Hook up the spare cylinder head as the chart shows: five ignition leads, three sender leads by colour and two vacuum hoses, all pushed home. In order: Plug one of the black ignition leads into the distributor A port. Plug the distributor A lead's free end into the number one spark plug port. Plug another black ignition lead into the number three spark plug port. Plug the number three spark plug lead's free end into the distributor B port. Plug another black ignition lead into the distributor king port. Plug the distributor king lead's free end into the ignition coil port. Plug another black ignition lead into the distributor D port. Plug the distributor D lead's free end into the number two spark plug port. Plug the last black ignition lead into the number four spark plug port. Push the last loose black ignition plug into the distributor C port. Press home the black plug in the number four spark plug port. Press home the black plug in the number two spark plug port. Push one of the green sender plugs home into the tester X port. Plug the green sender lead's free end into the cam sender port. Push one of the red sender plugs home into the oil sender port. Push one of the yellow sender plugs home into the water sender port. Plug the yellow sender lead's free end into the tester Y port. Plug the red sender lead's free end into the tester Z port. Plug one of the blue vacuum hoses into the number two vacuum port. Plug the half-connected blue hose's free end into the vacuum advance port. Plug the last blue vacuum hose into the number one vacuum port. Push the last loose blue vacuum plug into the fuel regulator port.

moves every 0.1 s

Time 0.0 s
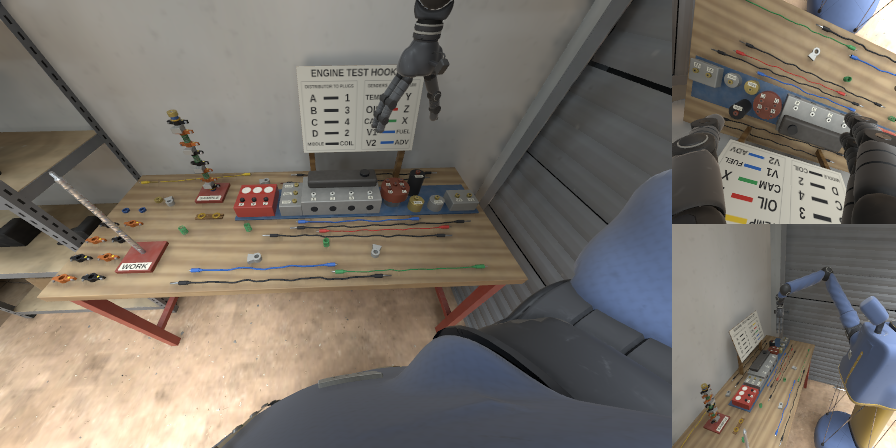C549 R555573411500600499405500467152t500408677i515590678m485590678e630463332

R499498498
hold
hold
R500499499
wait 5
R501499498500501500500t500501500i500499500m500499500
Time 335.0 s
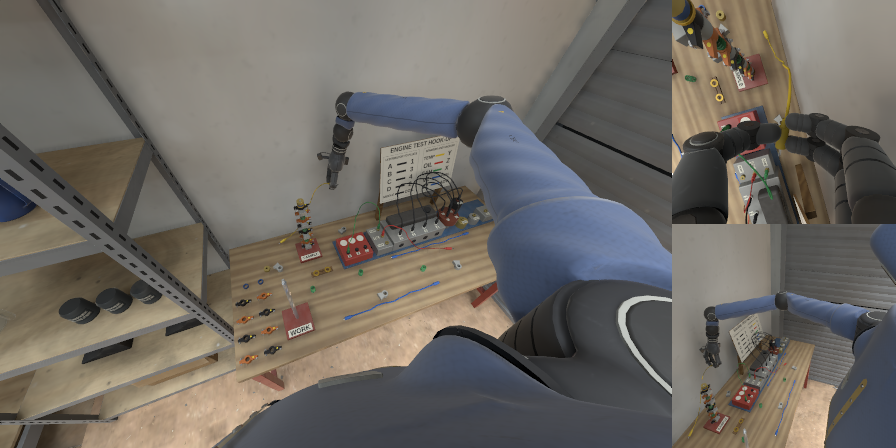C549 R499667457480598501500499600004t500485658i515511661m485512660e596563386

R506461501499505505500t500511494i500491495m500489495
R505462501500505505500
R506463499500505506500t500512493i500490494m500488494
R507461495500504507500
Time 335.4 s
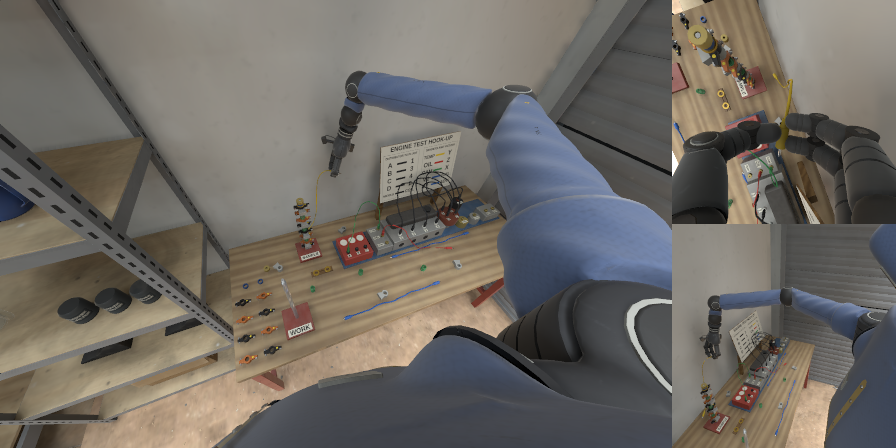C549 R501651458473596503507499600003t500485659i515511661m485512660e605557383

R510458490500504509500t500513492i500489493
R511458482500503511500e540494484
R513460471500501514500t500514491i500488493m500487493e551503475
R515462460500499517500e560513467
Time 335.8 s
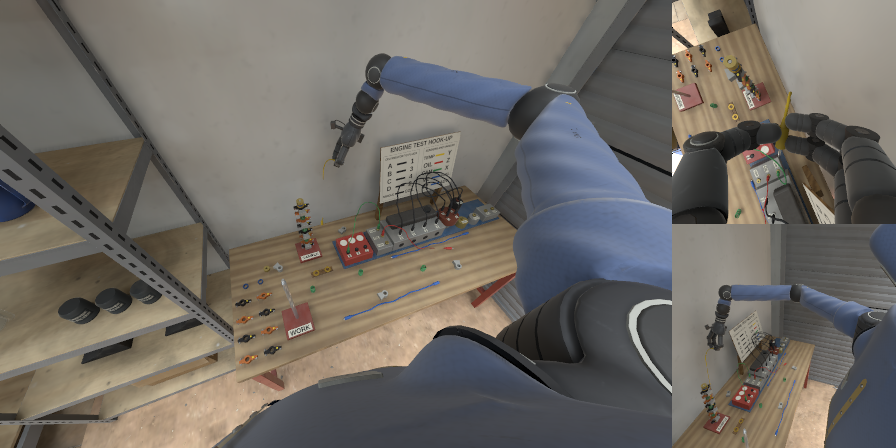C549 R505635451459591505512500599003t500485659i515511661m485512660e622556375

R517469451500498519500e566517459
R517472447501497520500t500516490i500487492m500486492
R516474444501496520500
R516475444500495520500
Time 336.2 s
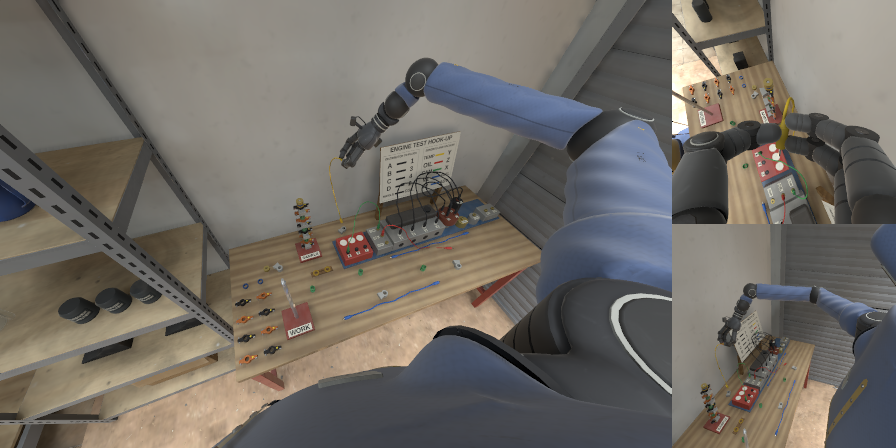C549 R511623434440580506509500600003t500485659i515511661m485512660e649561356

R515476444500495521500
R516476445500495521500
R520477444500495521500e550494436
R525480446501496520500
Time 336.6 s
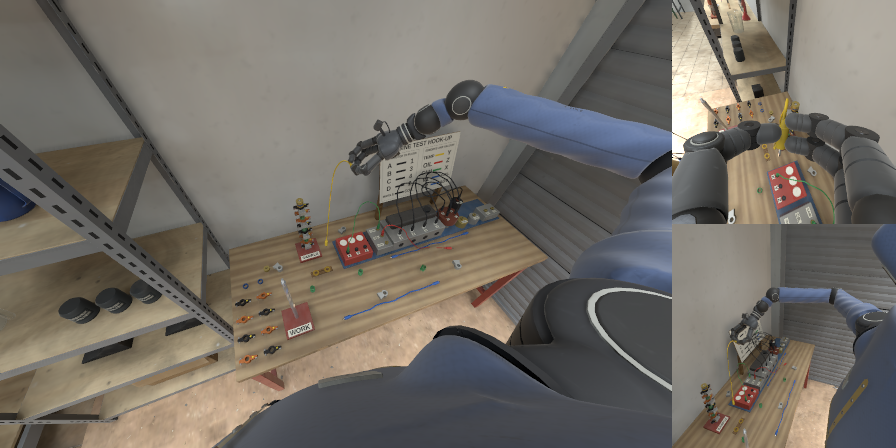C549 R518612408418558502503501600003t500485659i515511661m485512660e671562332

R534487451501498518500
R544495458501500515500
R552504469500502511500
R556511478500504508500
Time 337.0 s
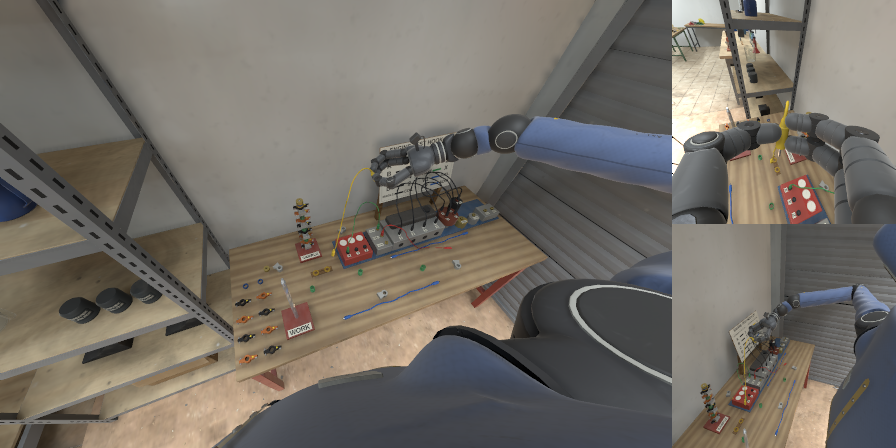C549 R535609392409540504504499600003t500485659i515511661m485512660e686553304

R558516486500505505500e519479446
R558518491500506503500e514483452
R558519493500506501500
R558520492500506501500
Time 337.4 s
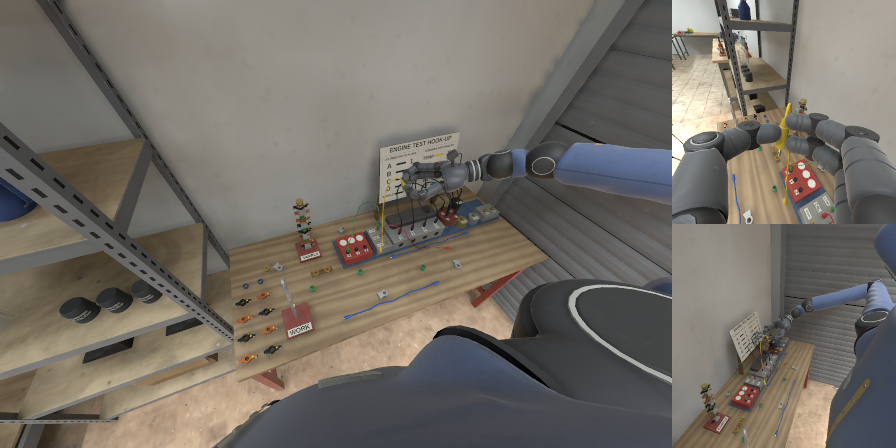C549 R560616388407536512512500599003t500485659i515511661m485512660e692545283

R558519491500506501500
R557517492500507501500
R557518492500507500500
R555517492500506500500
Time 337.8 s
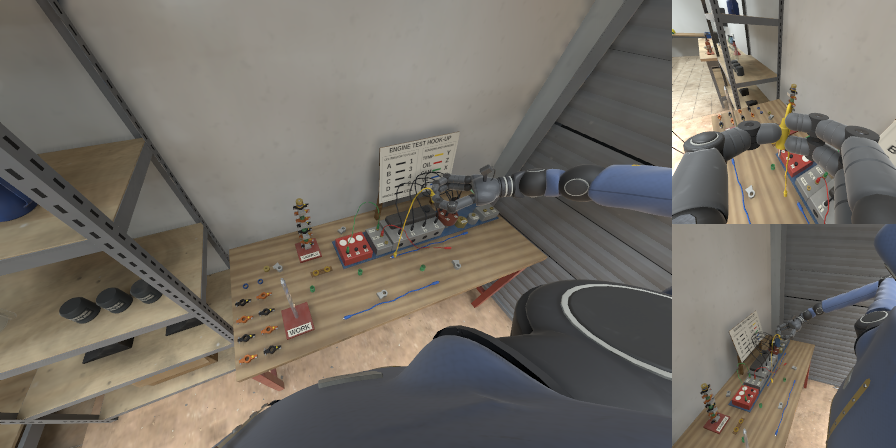C549 R584625386409535521522500598003t500485659i515511661m485512660e694537269

R542513493500504501500e501496484
R526508495500503501500e501500490
R511503498e501502495
hold
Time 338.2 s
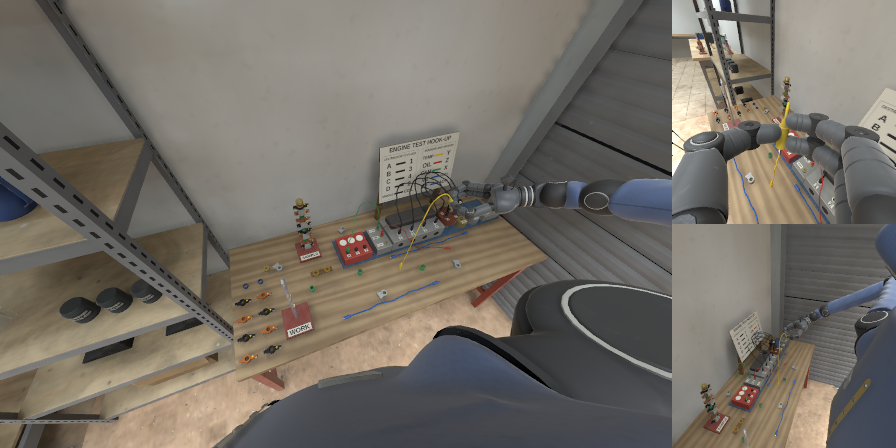C549 R597629384409534525527500596003t500485659i515511661m485512660e694535264

R498499499
hold
hold
hold
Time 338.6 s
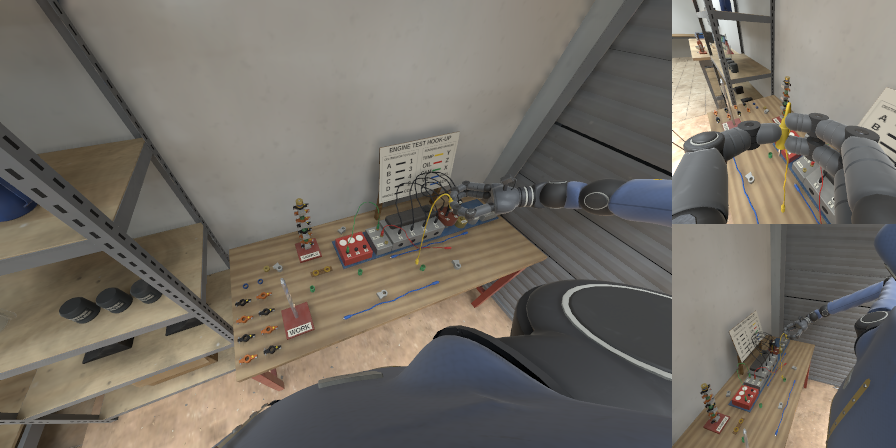C549 R597629384409534525526500596003t500485659i515511661m485512660e694536264

hold
hold
hold
hold
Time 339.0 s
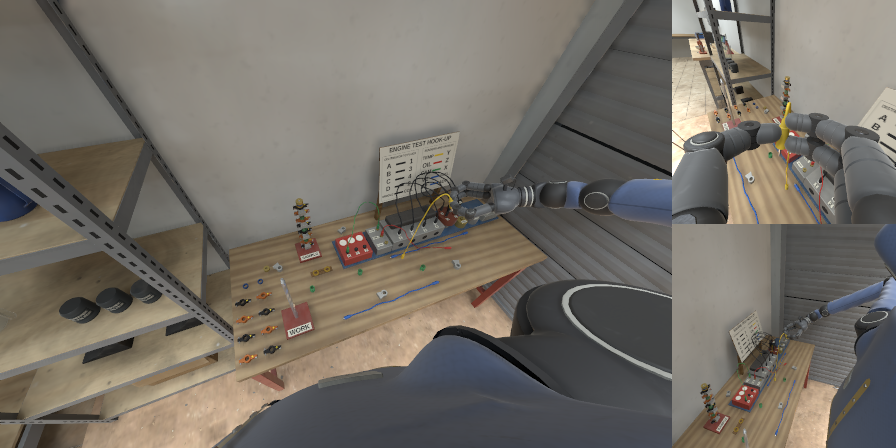C549 R597629384409534525526500596003t500485659i515511661m485512660e694536264

hold
hold
hold
hold
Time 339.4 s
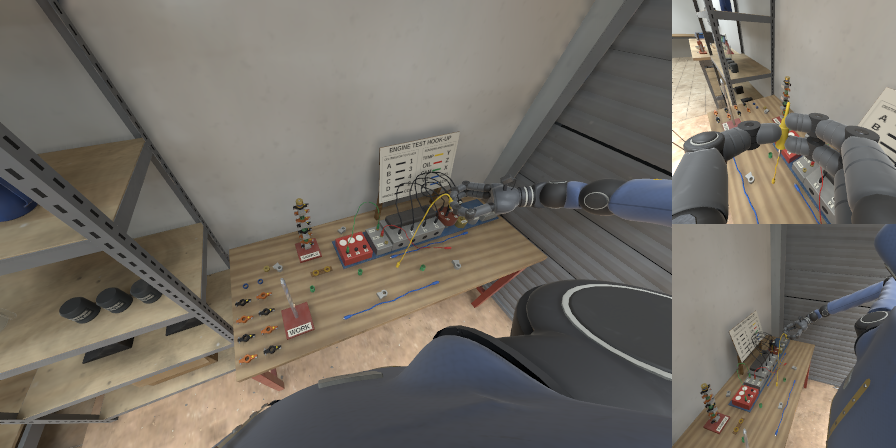C549 R597629384409534525526500596003t500485659i515511661m485512660e694536264

hold
hold
hold
hold
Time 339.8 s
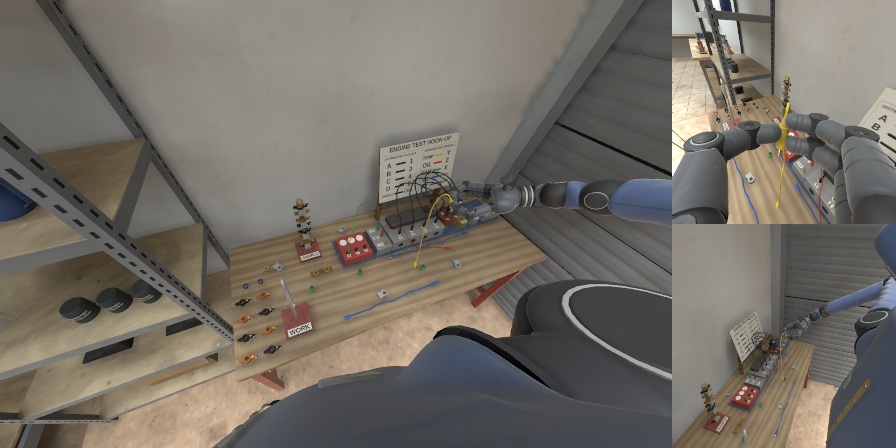C549 R597629384409534525526500596003t500485659i515511661m485512660e694536264

hold
hold
hold
hold
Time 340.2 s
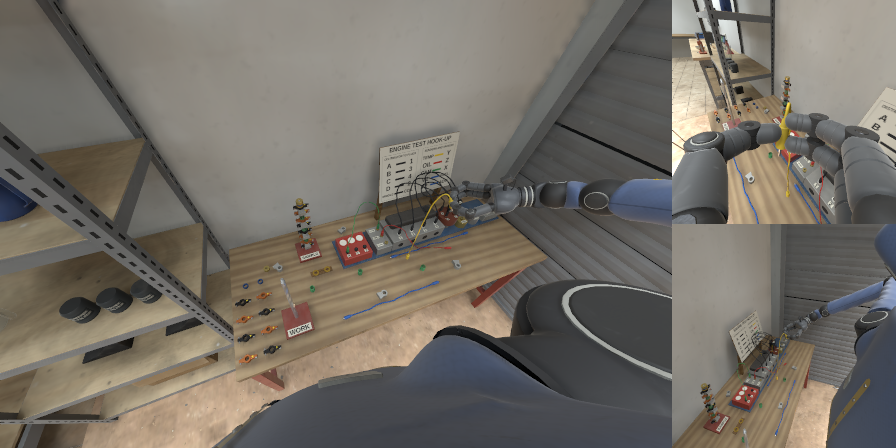C549 R597629384409534525526500596003t500485659i515511661m485512660e694536264

hold
hold
hold
hold
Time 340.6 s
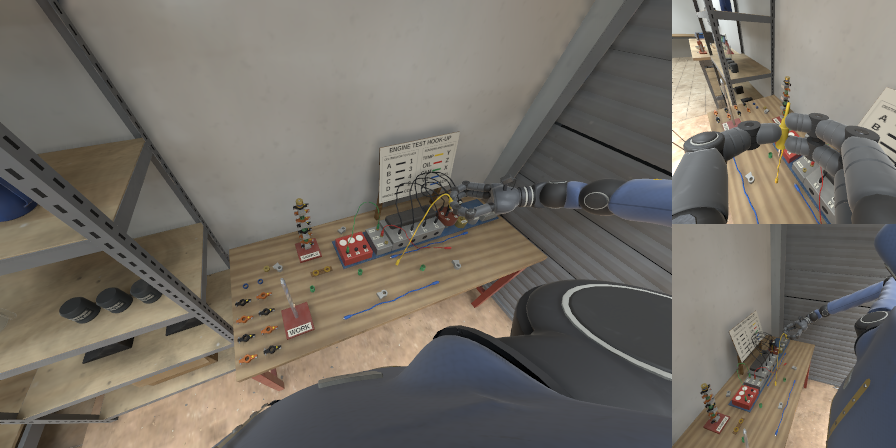C549 R597629384409534525526500596003t500485659i515511661m485512660e694536264

hold
hold
hold
hold
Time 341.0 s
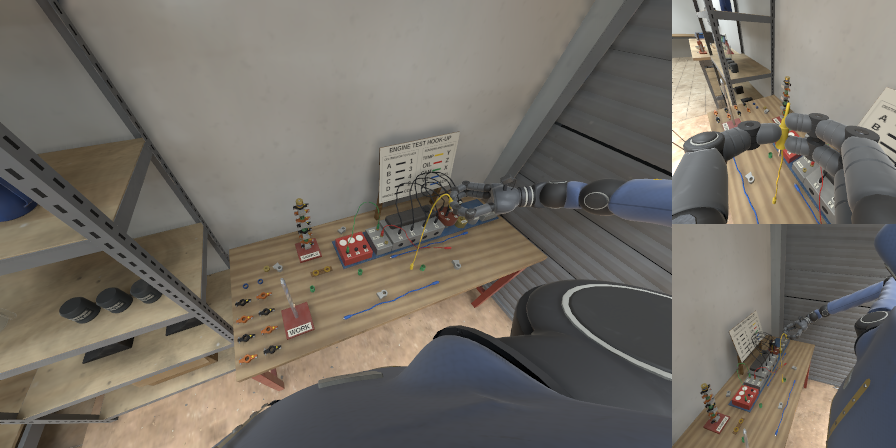C549 R597629384409534525526500596003t500485659i515511661m485512660e694536264

hold
hold
hold
hold
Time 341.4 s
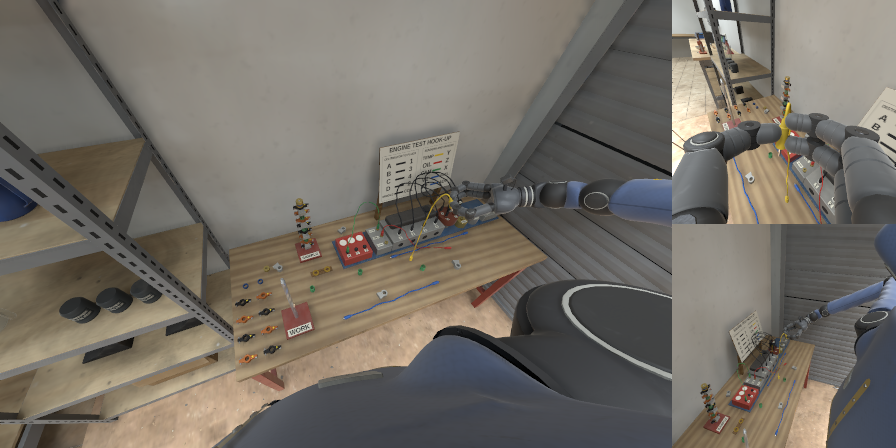C549 R597629384409534525526500596003t500485659i515511661m485512660e694536264

hold
hold
hold
hold
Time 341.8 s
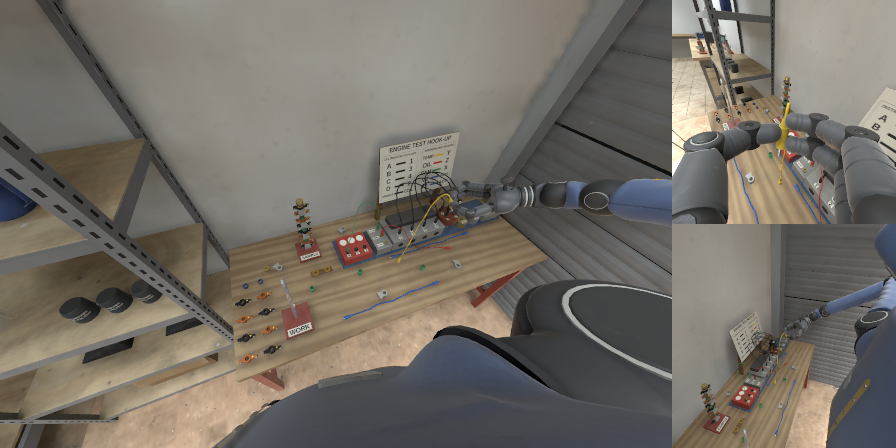C549 R597629384409534525526500596003t500485659i515511661m485512660e694536264

hold
hold
hold
hold
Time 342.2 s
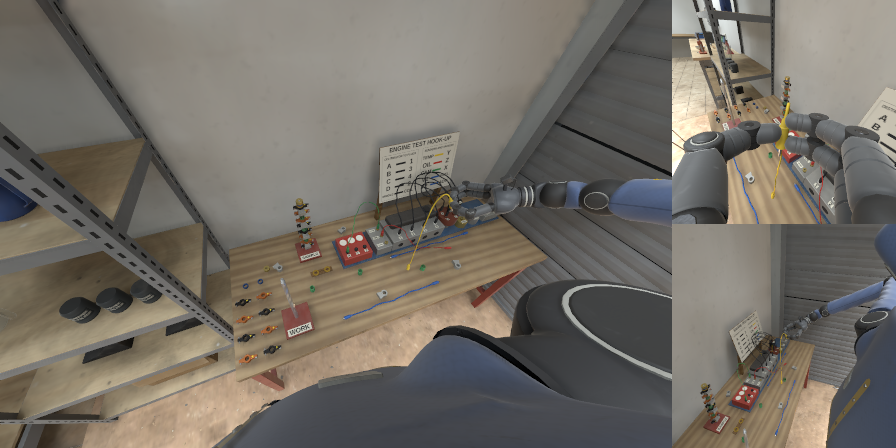C549 R597629384409534525526500596003t500485659i515511661m485512660e694536264

hold
hold
hold
hold
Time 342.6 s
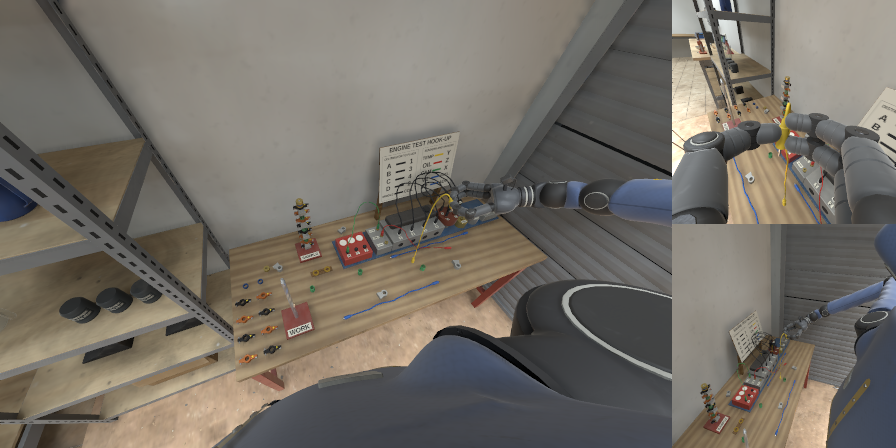C549 R597629384409534525526500596003t500485659i515511661m485512660e694536264

hold
hold
hold
hold
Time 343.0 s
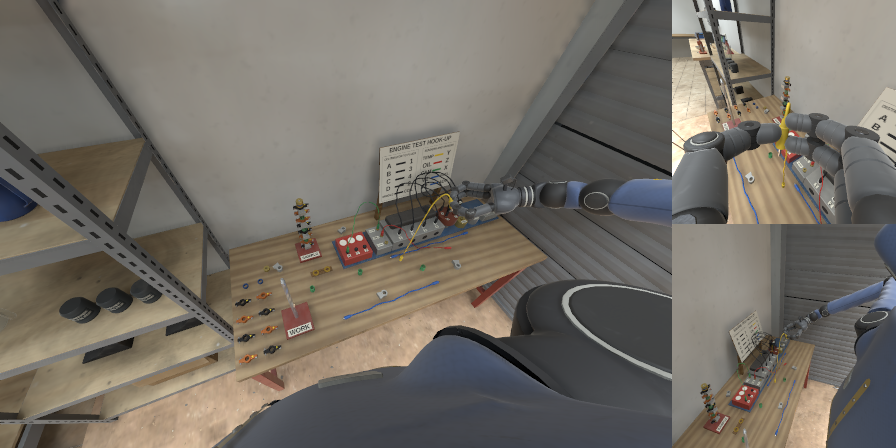C549 R597629384409534525526500596003t500485659i515511661m485512660e694536264

hold
hold
hold
hold
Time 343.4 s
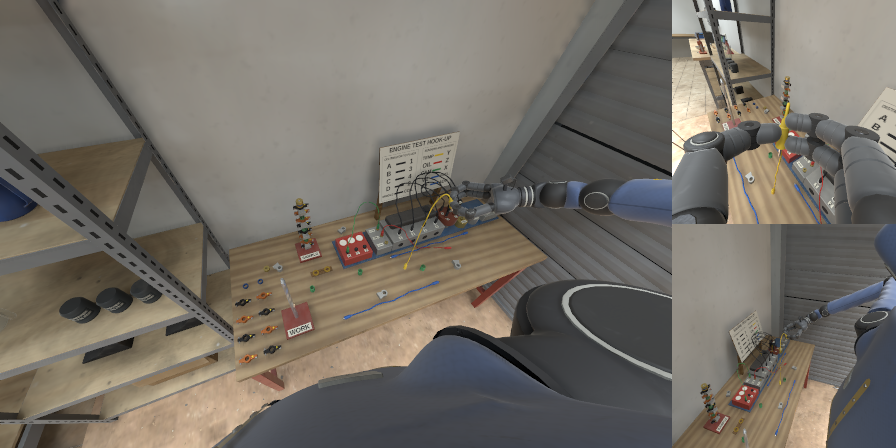C549 R597629384409534525526500596003t500485659i515511661m485512660e694536264

hold
hold
hold
hold
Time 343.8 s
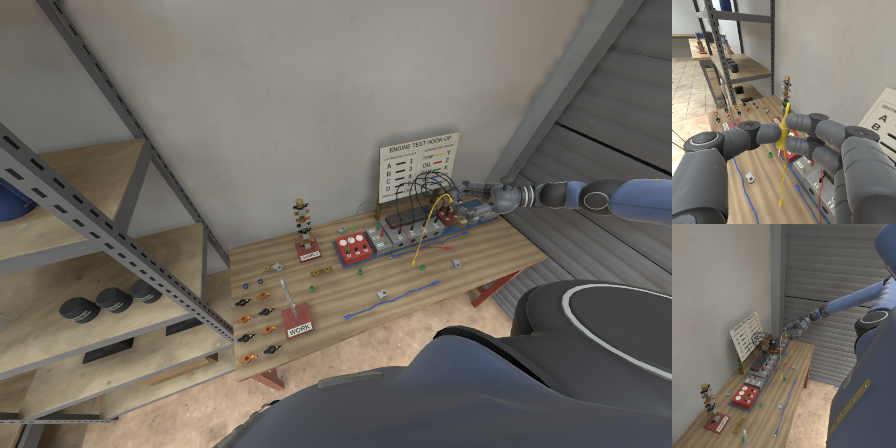C549 R597629384409534525526500596003t500485659i515511661m485512660e694536264

hold
hold
hold
hold
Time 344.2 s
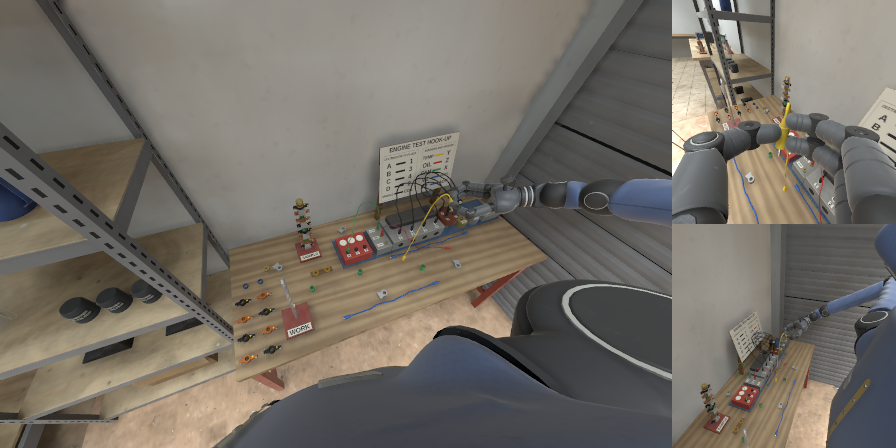C549 R597629384409534525526500596003t500485659i515511661m485512660e694536264

hold
hold
hold
hold
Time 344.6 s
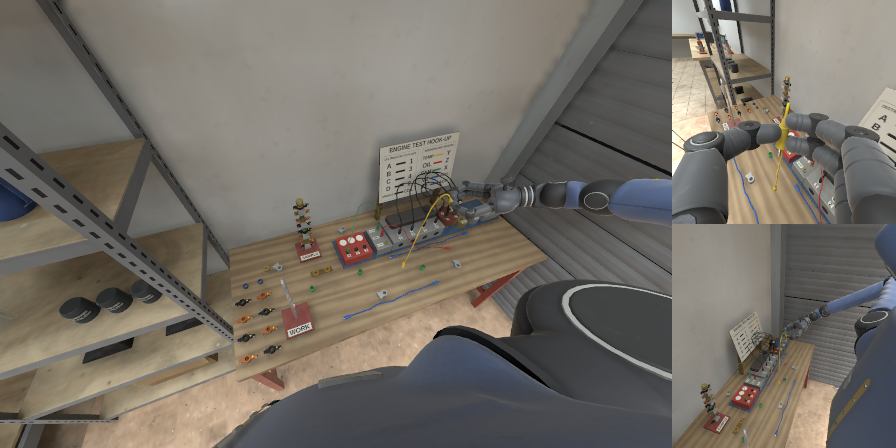C549 R597629384409534525526500596003t500485659i515511661m485512660e694536264

hold
hold
hold
hold
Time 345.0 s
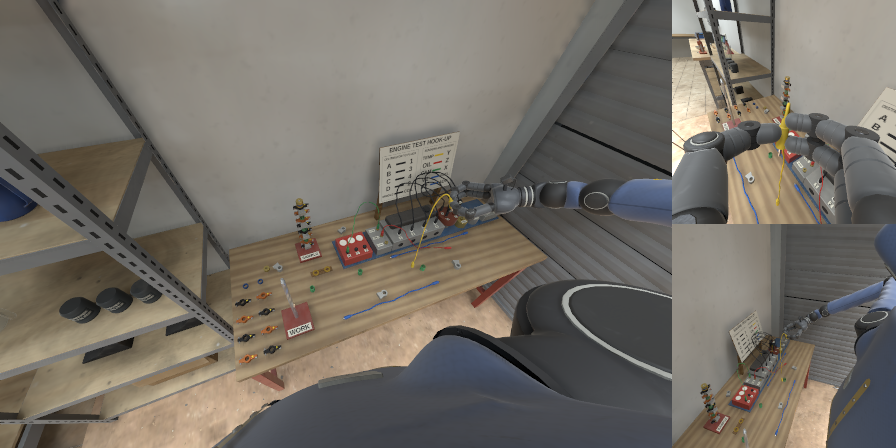C549 R597629384409534525526500596003t500485659i515511661m485512660e694536264

hold
hold
hold
hold
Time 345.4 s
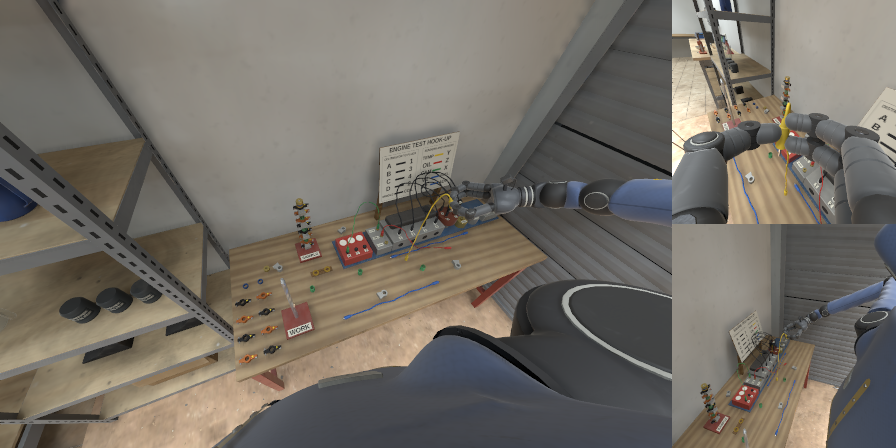C549 R597629384409534525526500596003t500485659i515511661m485512660e694536264

hold
hold
hold
hold
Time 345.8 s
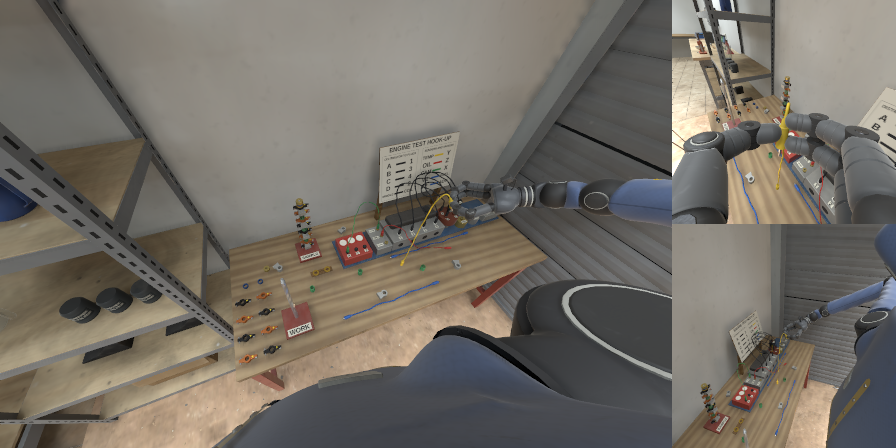C549 R597629384409534525526500596003t500485659i515511661m485512660e694536264

hold
hold
hold
hold
